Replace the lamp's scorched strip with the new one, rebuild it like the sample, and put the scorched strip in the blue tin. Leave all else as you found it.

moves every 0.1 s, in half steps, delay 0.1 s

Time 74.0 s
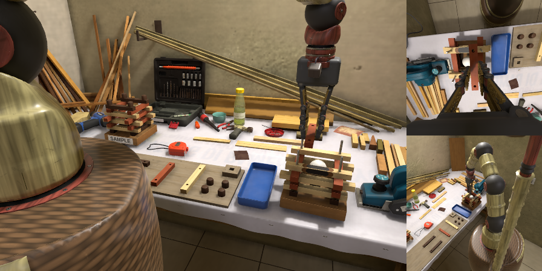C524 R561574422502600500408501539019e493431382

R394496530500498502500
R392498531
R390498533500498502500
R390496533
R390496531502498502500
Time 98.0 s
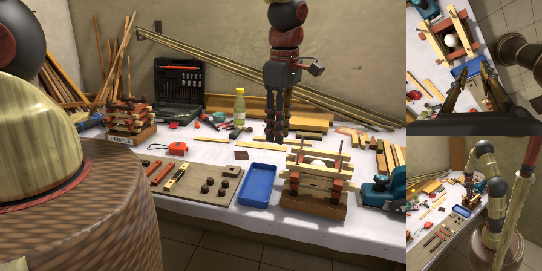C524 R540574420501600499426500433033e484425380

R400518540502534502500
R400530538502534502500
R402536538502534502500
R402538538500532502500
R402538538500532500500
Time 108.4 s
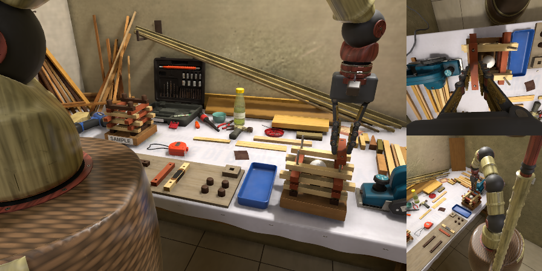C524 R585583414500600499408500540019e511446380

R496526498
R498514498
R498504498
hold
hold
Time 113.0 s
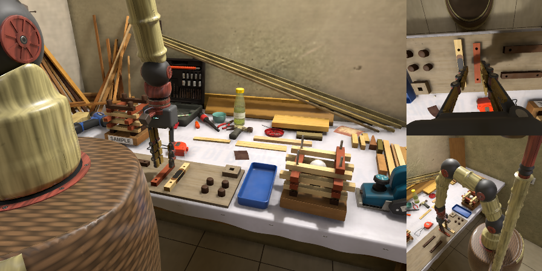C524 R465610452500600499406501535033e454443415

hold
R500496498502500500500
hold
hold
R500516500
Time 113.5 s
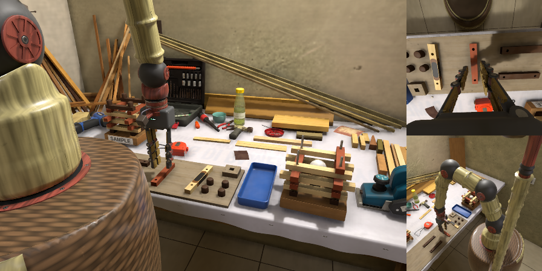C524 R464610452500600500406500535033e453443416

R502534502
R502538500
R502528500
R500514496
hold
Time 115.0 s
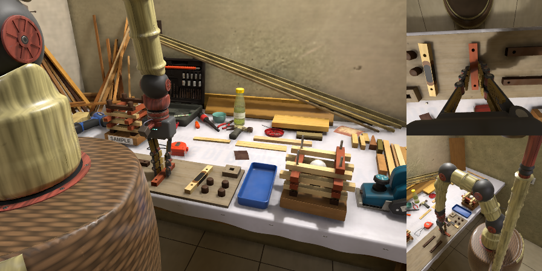C524 R464619452500600500406500535019e455450420

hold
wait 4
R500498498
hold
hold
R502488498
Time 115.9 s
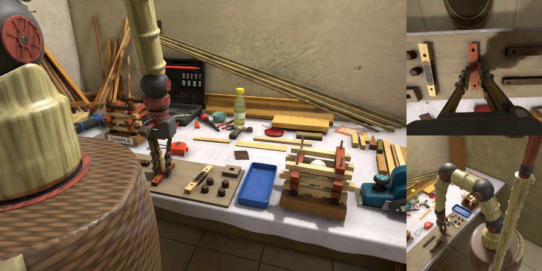C524 R464619452500600500406500534019e455450420

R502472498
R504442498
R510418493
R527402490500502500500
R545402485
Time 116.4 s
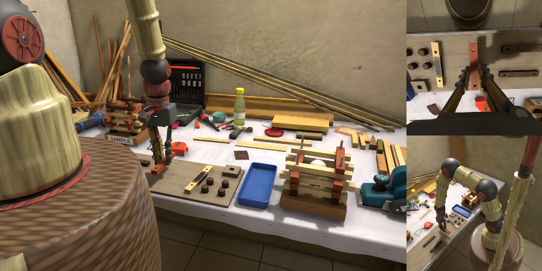C524 R467603452500600501406500535019e454437411

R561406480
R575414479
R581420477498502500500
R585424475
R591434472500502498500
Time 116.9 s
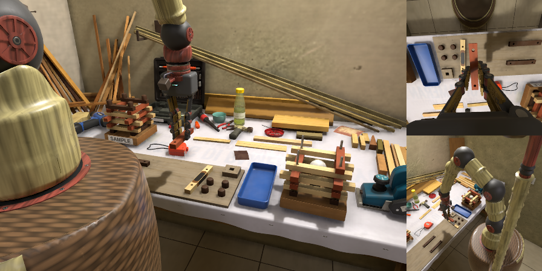C524 R486581446499600501407499536019e460424395

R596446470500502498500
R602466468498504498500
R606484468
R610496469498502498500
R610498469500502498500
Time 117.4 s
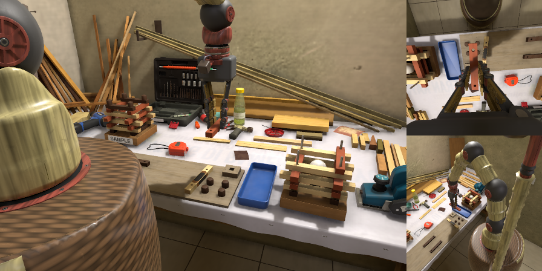C524 R513573439499600500408499538019e471422388

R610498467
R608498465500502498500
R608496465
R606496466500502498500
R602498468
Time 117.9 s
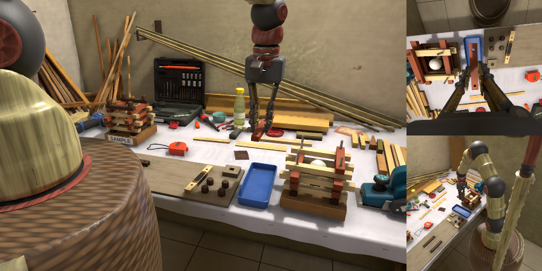C524 R542573430499600501408498540019e486428385

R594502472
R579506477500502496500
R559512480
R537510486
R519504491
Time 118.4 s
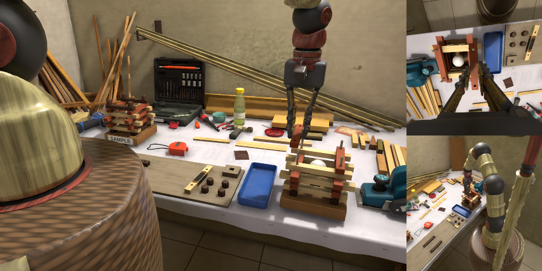C524 R562576425500600501409499541019e497434383

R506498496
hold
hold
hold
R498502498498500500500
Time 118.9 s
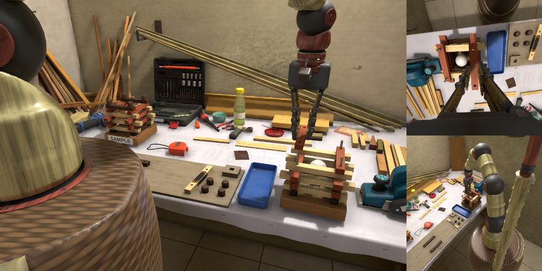C524 R563577425500600501409500541019e497435383

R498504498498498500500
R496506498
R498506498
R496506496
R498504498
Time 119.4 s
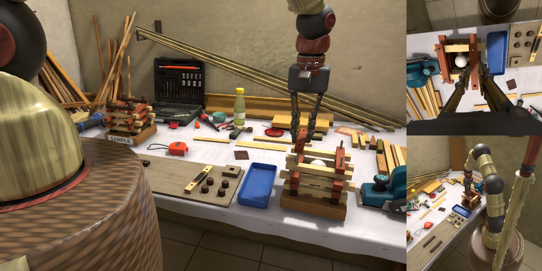C524 R563579425500600500408500540019e498436384

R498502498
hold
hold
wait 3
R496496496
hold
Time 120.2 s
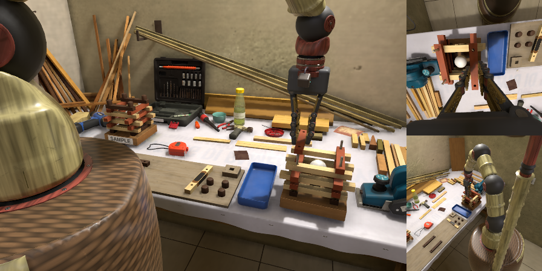C524 R563580425500600500408500540019e498437384

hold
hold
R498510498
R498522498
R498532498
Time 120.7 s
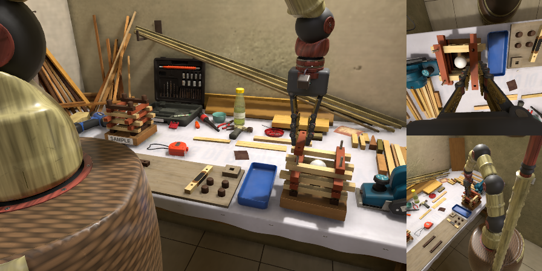C524 R562582424500600500408500540019e499438385

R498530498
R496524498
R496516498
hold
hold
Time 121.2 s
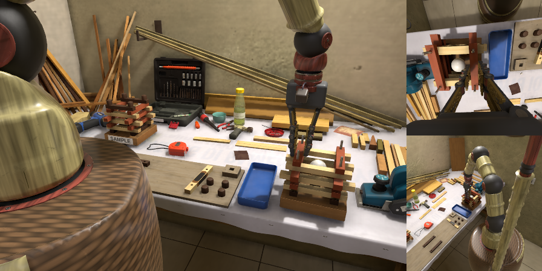C524 R562589424500600500408500540019e501442386

R498498498
hold
R498498498500500500514
hold
hold
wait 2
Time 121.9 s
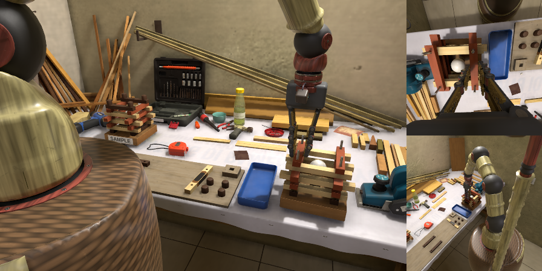C524 R562589424500600500408500540028e502442386

hold
R498492498
R498484496
R498472498
R498450498
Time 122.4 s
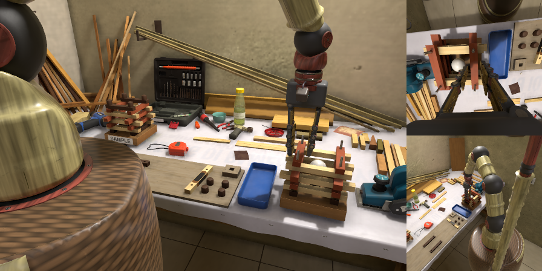C524 R562586425500600500408500540033e501440386

R494432498500498500500
R488434501500492500500
R476452505500484502500
R457474515500476502500
R437490524500470500500
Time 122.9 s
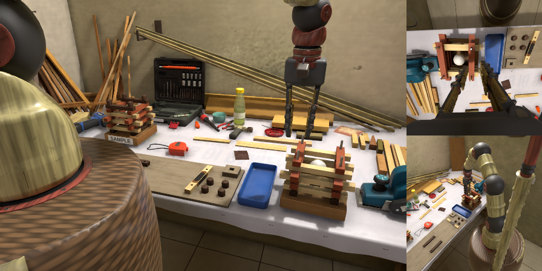C524 R558573426500600500404500529033e494432384

R418498529500466500500
R404496534500466500500
R396496534500466500500
R396496536500466500500
R398498536500466502500
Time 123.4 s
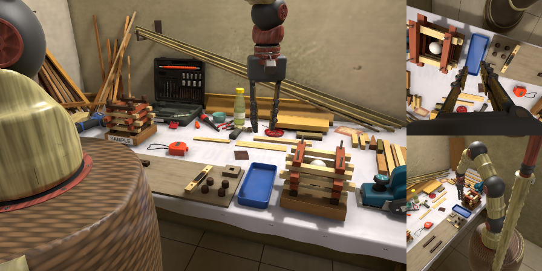C524 R533573436501600499400501498033e480426388

R400500536500466502500
R400508536500466502500
R398516536502466502500
R400528536502468502500
R402534536500468502500
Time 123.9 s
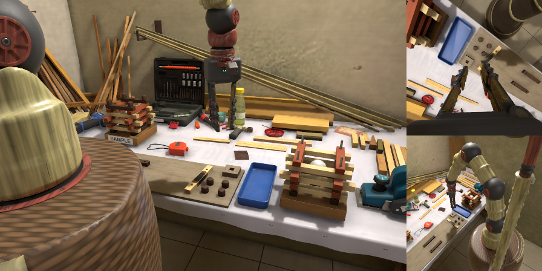C524 R507577446501600500405500468033e469425394

R404538534500468502500
R404538534502468502500
R404538534502470502500
R404538534500470502500
R404540534500468502500
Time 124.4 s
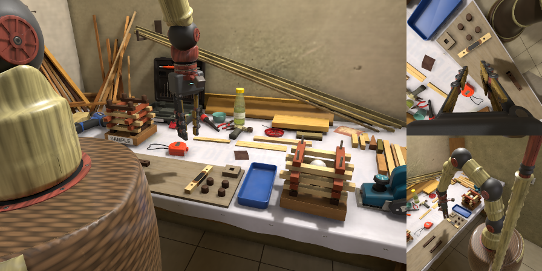C524 R484587455500600499417500444033e461429402

R404540536502468502500
R404540536502468502500
R404538536502468502500
R404538534502468502500
R406538534502470502500
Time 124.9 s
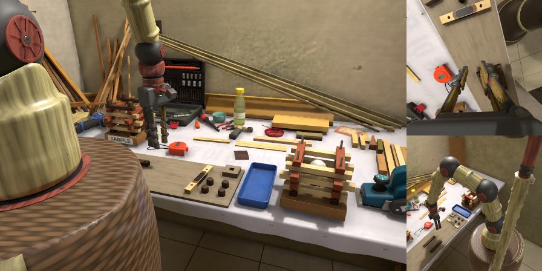C524 R456599466500600499439500420033e446438415

R410540534502470502500
R416540531500468502500
R431534526500472502500
R449526519502478502500
R471516512502486502500
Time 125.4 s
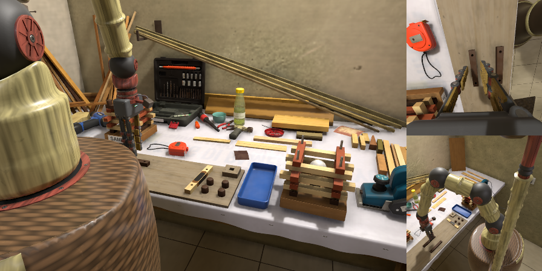C524 R436609474500600499462499408033e434447424

R486506505
R496500502502498502500
hold
R502498498500500500500
hold
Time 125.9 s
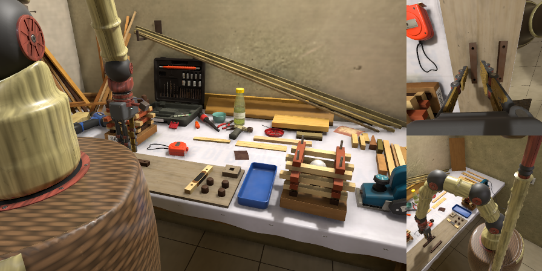C524 R434611475500600500465500406033e433449425

hold
hold
R502496498
R504496498
R506496498
hold
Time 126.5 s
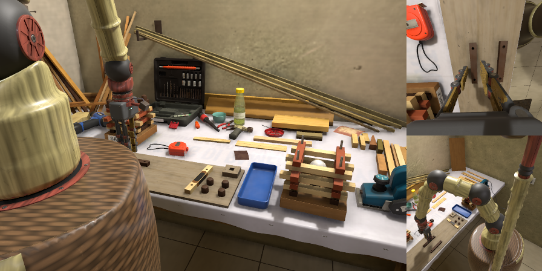C524 R434611475500600499465500406033e433449425

hold
hold
R502514498
R502532500502500500500
R502538498
R502528500
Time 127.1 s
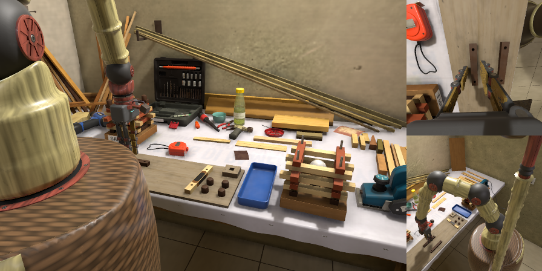C524 R434615475500600500465500406033e433453427

R502514498
hold
R502496496
R502496496500500500467
R502498498
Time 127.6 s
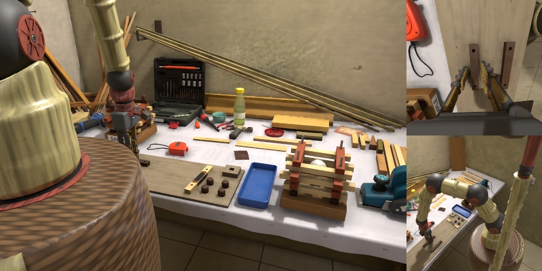C524 R434619475500600500465500406033e433455428

hold
hold
hold
hold
hold
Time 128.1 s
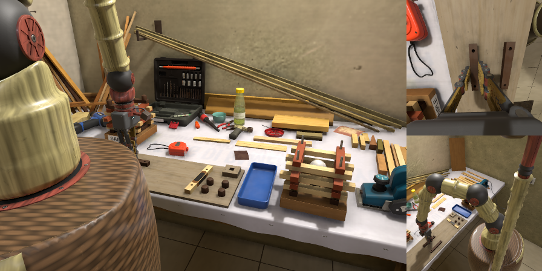C524 R434619475500600500465500406020e433455428

hold
hold
hold
hold
hold
